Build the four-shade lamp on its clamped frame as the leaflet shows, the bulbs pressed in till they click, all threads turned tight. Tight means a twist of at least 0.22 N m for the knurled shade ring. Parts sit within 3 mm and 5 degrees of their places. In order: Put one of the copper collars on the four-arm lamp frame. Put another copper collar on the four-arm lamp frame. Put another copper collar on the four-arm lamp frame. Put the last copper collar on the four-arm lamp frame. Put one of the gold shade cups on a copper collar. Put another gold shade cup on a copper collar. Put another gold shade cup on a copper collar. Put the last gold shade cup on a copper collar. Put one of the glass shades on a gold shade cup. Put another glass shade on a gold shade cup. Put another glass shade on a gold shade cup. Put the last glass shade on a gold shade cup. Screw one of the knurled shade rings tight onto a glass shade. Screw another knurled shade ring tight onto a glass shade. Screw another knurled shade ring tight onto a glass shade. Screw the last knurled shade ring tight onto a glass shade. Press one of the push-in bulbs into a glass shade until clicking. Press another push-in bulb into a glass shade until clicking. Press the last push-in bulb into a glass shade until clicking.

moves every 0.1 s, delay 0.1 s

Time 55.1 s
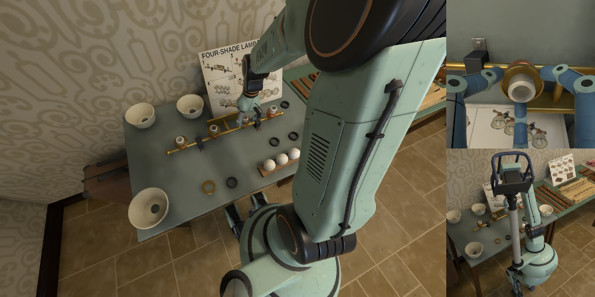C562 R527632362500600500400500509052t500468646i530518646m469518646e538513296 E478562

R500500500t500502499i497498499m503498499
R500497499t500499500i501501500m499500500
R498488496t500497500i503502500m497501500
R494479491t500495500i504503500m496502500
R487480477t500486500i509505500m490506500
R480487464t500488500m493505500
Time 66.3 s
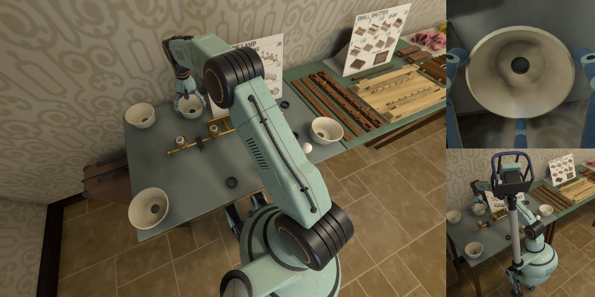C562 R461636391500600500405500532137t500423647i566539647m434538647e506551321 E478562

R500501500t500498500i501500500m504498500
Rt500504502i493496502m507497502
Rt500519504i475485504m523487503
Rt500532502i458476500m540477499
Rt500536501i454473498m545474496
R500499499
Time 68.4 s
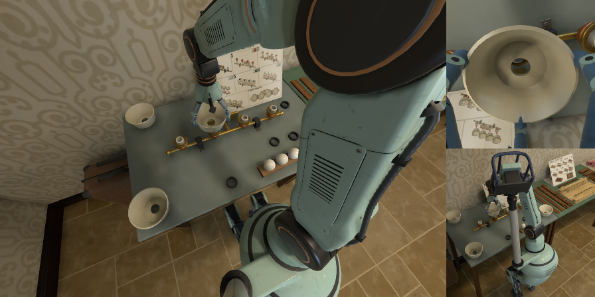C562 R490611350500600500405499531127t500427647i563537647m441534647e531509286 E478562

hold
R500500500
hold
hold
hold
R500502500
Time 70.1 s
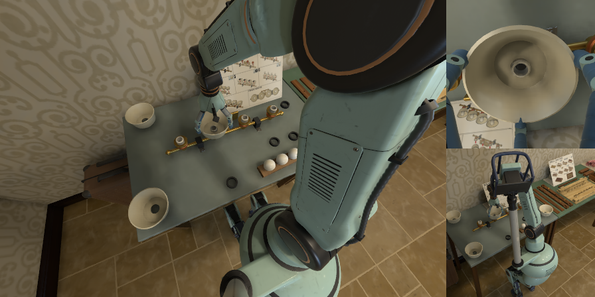C562 R491618348500600500405500531128t500426647i563537647m440535647e531510286 E478562

R500499500t500497500i503502500m497502500
R500494500t500494500i505503500m492505500
R500488499t500493500i505503500m490506500
R500481499t500496500m494503500
R500476500i501500500
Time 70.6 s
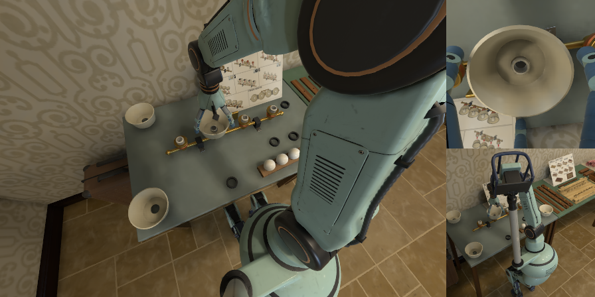C562 R491615348500600500405500531142t500417647i571541647m429542647e532509285 E478562

R500478501t500501500
R500484500
R500492500
hold
R500500500
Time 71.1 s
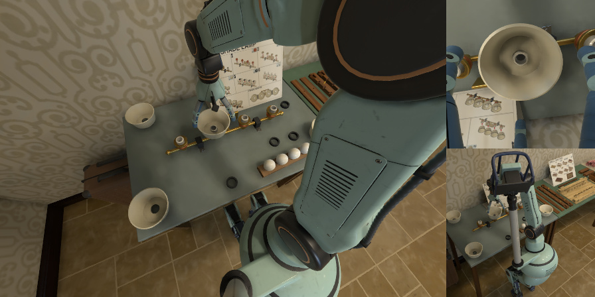C562 R491606348500600500405500531142t500418647i571541647m429541647e534507281 E478562

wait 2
B500503500
B501509500
B502516500
R498500500 B503522501
B503527501
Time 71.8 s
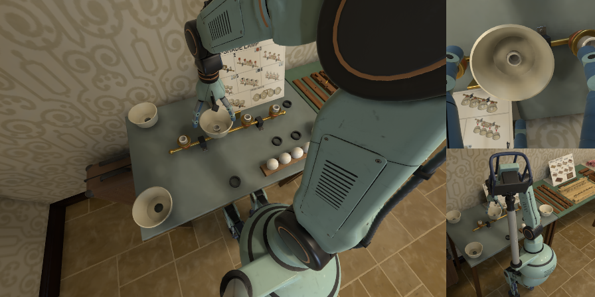C562 R491606348500600500405500531142t500418647i571541647m429541647e535507282 E478562

B504530501
B504532500
B504533500
B504534501
B504532501
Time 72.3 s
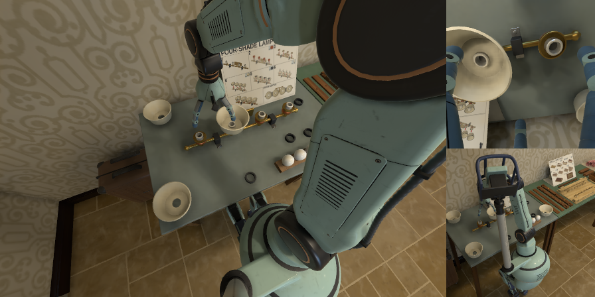C562 R491606348500600500405500531142t500418647i571541647m429541647e536507282 E478562

B504530501
B503526501
B503521500
B502515500
B501509500
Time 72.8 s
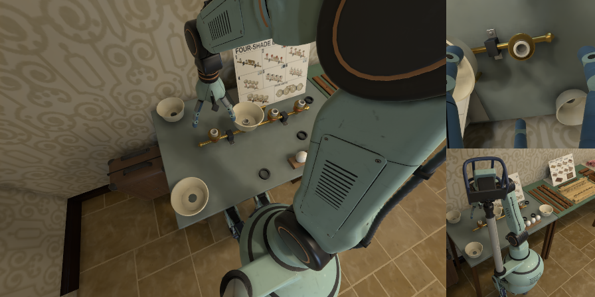C561 R492606348500600500405500531142t500418647i571541647m429541647e535507282 E478562

hold
hold
hold
hold
hold
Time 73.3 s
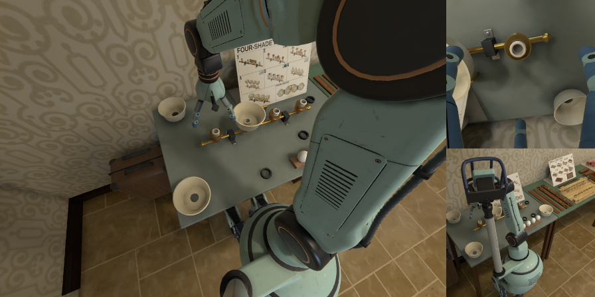C562 R491606348500600500405500531142t500418647i571541647m429541647e534507281 E478562

R491502506500501500500
R482504513500502500500
R472511521500503500500
R464517526500504500500
R460520528500504500500
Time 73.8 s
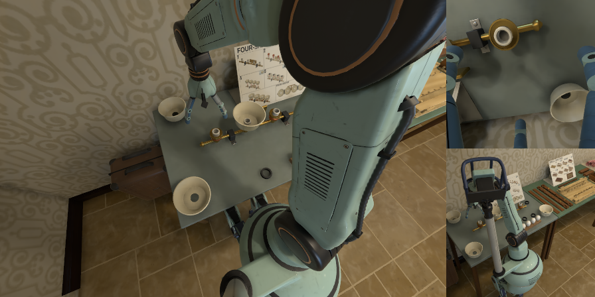C562 R482609355500600499406500535142t500418647i571541647m429541647e529511288 E478562

R459521529501504500500
R460520529501504501500
R460520529501504501500
R460521529501504501500
R459521529501504501500
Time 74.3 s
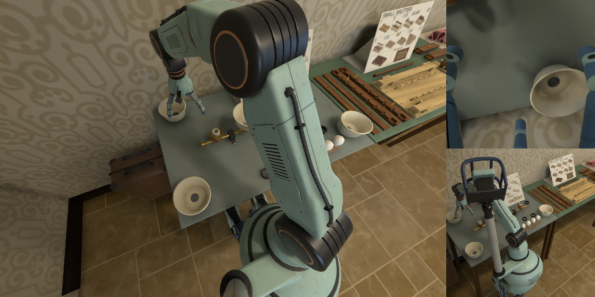C562 R460620371501600499409501542142t500418647i571541647m429541647e512528305 E478562

R460521529501504501500
R461520528501504500500
R468517523501503500500
R477513517501502501500
R489506509
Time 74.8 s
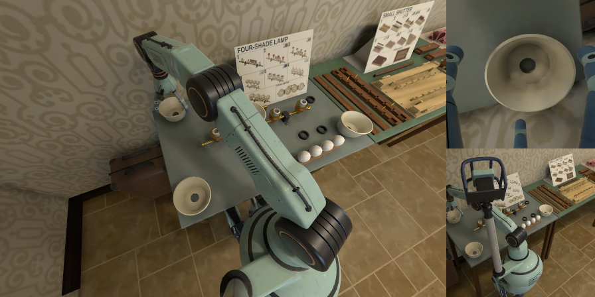C562 R441630385501600499412501548142t500418647i571541647m429541647e496558318 E478562

hold
hold
hold
R498502501
R497505501
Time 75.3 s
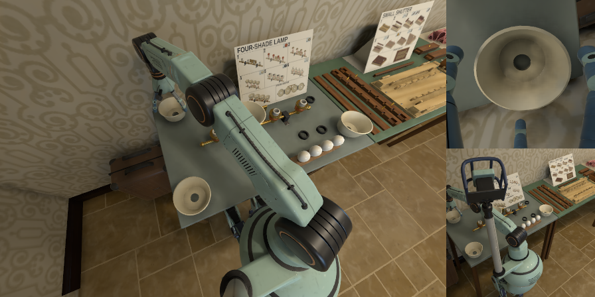C562 R439631387500600500413500549142t500418647i571541647m429541647e494565320 E478562

R498509500
R499511500
R500511500
R500511500
R500506501
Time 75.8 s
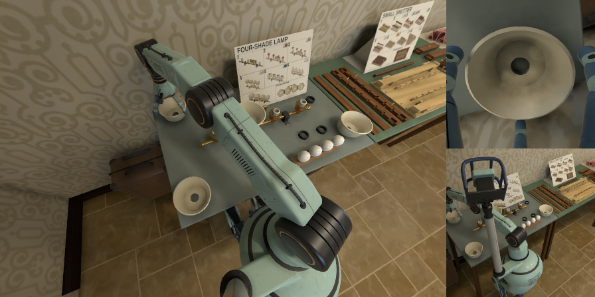C562 R438637387500600500413500549142t500418647i571541647m429541647e493568320 E478562

hold
R500500500
hold
Rt500505500i496498500m504498500
hold
Ri496498500
Rt500503499i497498499m503498499
Rt500503500i496498500
Ri496498500m503498500
Rt500498500i496497500m504498500
Ri501500500m504498500
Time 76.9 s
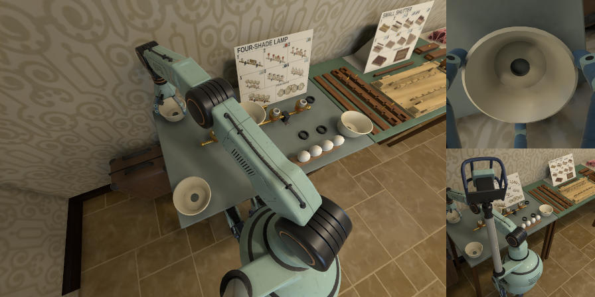C562 R438638387500600500413500549133t500424647i564537647m436537647e493568320 E478562

Rt500506502i493496502m507496502
Rt500521503i475486503m524487503
Rt500534503i458476499m540477500
Rt500537501i454474496m546473496
hold
hold
Rm544474497
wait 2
R502491498
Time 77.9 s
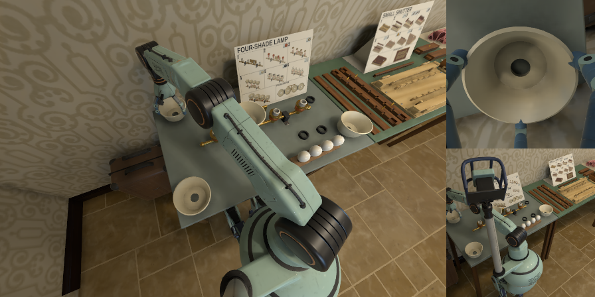C562 R438638387500600500413500549126t500426647i560535647m440535647e493568320 E478562

R506481495
R518476487
R530475478
R537474472
R539475470500500500500
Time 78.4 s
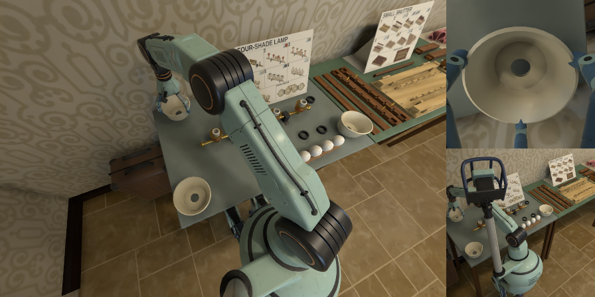C562 R447628380500600500413499549126t500426647i560535647m440535647e499549315 E478562

R539477470
R539477470
R540477469
R539478470
R539478471
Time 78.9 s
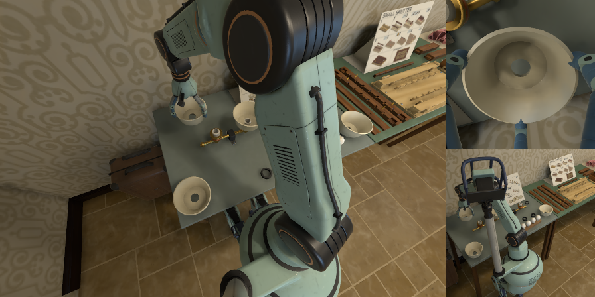C562 R469616363499600501413499549126t500426647i560535647m440535647e517522300 E478562

R538480471
R540485470
R538493471
R529502478
R519509485
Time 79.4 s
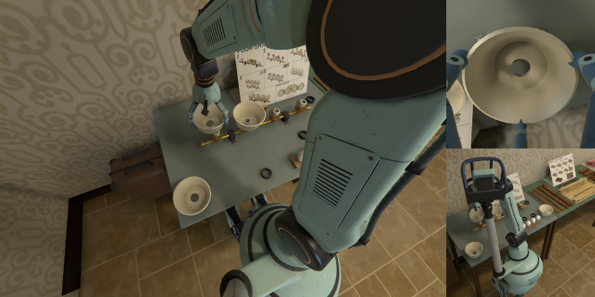C562 R490609346499600501413499549126t500426647i560535647m440535647e532508283 E478562

R509508493m543473497
hold
hold
hold
R502502500
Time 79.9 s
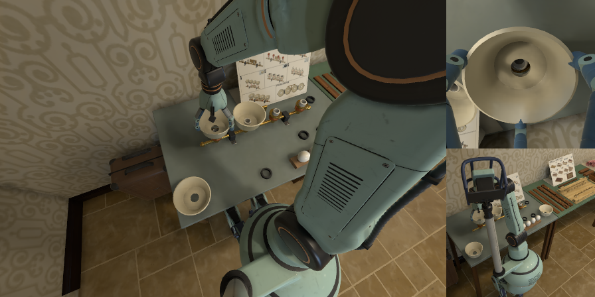C562 R493612343500600500413500549126t500426647i560535647m439535647e535507280 E478562

R503505499
R502508499
R501510499
R500511500
R500510500
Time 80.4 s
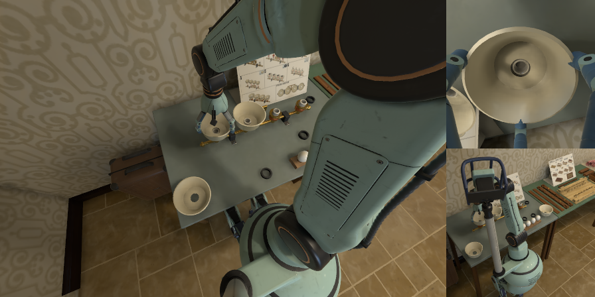C562 R494616343500600500413500549126t500426647i560535647m439535647e534507281 E478562

R500506500
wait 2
R500501500t499527503i467480501m533480501
Rt500509502i489493502m511493502
Rt500499500i501501500m499500500
R500498500t500497500i502502501m498501501
R500490499t500496500i503502501m497502501
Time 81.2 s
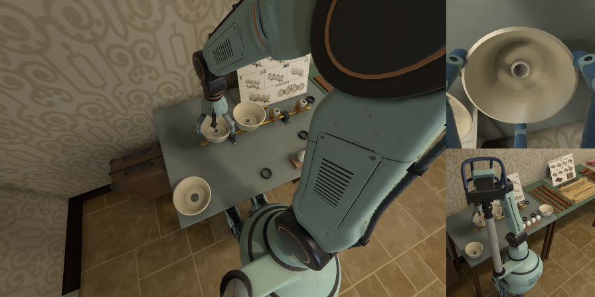C562 R494619343500600500413500549130t500424647i562536647m438536647e533508283 E478562

R499481497t500494500i508505500m492505500
R495474487i508504500m492505500
R492473475t500498500i505502499m495503499
R489482463m500499500
R486492456m501499500
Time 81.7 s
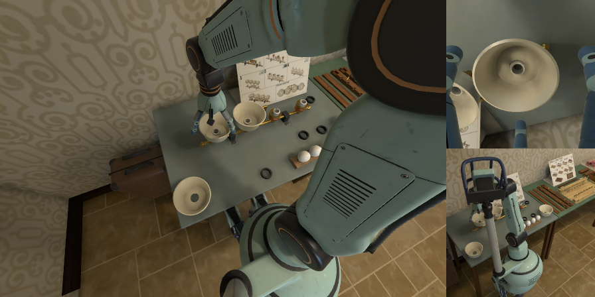C562 R492608337500600501413500549142t500417646i572542647m428542647e537505275 E478562

R485497453
R485499453
R485503452499500500500
R485509453
R486517456
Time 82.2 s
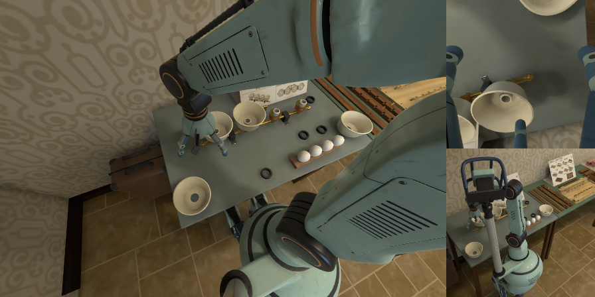C562 R484606312500600501413500549142t500418646i571541646m429541647e544502266 E478562

R487524459499500500500
R487528459
R487528460
R488529463
R489529466
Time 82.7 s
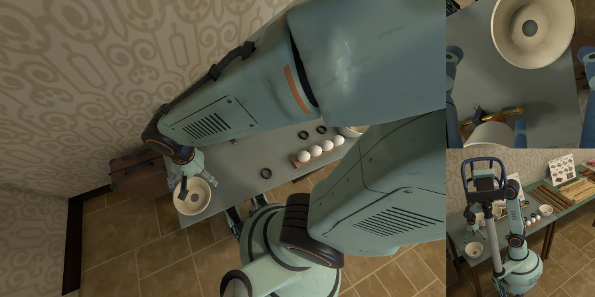C562 R476619289501600501413500549142t500418646i571541646m429541647e540503268 E478562

R493527477
R496523487
R499514495
hold
R500501500
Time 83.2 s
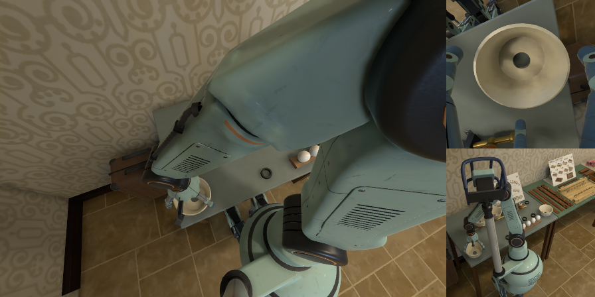C562 R472631279500600500413500549142t500418646i571541646m429541647e530505270 E478562

hold
R500501500t500505500i495497500m505498500
R499508500
R499516499t500505500i495497500m504498500
R499516499t500504500i496498500m503498499
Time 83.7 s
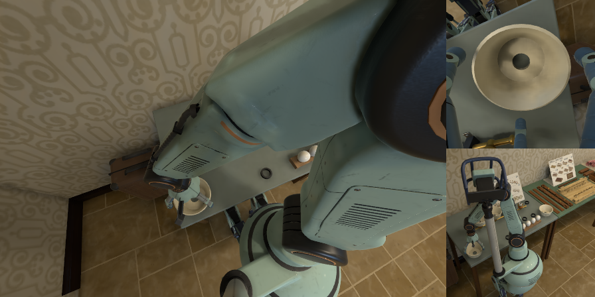C562 R472633279500600500413500549139t500422647i567539647m433539647e528505270 E478562

R500510500i495497500m503498500
R500505500t500503500i495497500m501499500
Rt500505502i492496502m508495502
Rt500518504i475486504m526485504
Rt500531503i459477500m542475500
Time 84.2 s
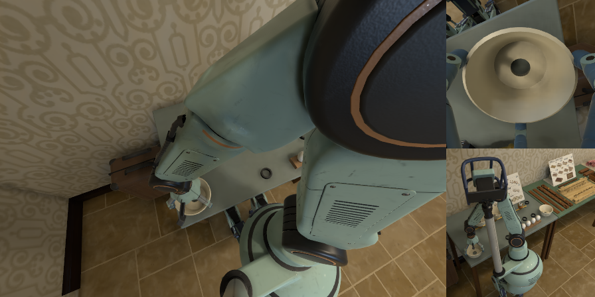C562 R472638278500600500413500549131t500425647i562536646m436537647e524507272 E478562

Rt500536502i455474497m546473498
hold
R501499501
R502491502500500500500
R505482505
R514473514500498500500
R523468524500497500500
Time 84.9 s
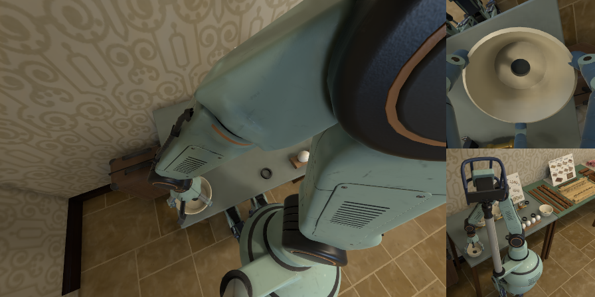C562 R473634279500600500413500549127t500426648i560535647m438536647e528505271 E478562

R528467530500496500500
R530468532500495500500
R530469531500496499500
R531468532500496499500i457474497m544473498
R531468533501496500500
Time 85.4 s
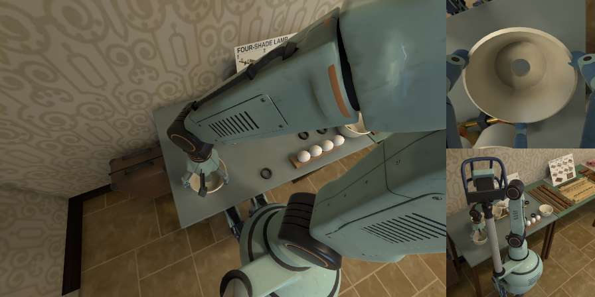C562 R488617294500600499409500542127t500426648i560535647m438536647e549501263 E478562

R532468534501496500500
R532469533501495499500
R532471534501495499500
R533478536500496499500
R535486538500495499500
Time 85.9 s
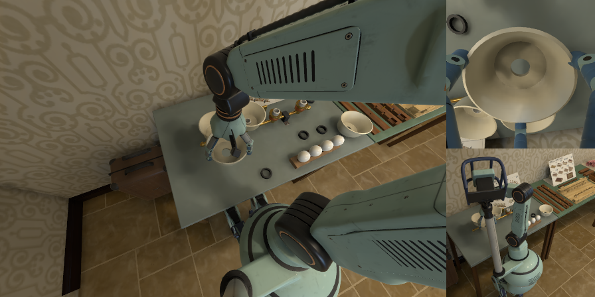C562 R506600312499600499406499534127t500426648i560535647m438536647e555501251 E478562

R538492540501495499500
R538495540501495499500t500535502m544472498
R539496541501495499500
R539498541501495499500
R539499540501495499500
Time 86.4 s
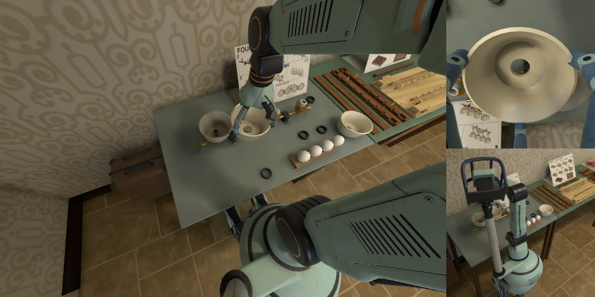C562 R526596333499600499403499525127t500426648i560535647m438536647e547501256 E478562

R538500540501495499500
R538500540501495499500
R538500540501495499500i458473497
R538503539501495499500
R537509539500495499500
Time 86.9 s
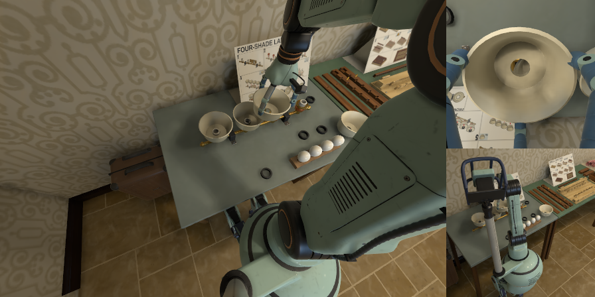C562 R548595354499600499401500515127t500426648i560534647m437536647e544503273 E478562

R532521534500495499500
R526532527501496499500
R517532517
R509527509
R504515504t500535502m543471498
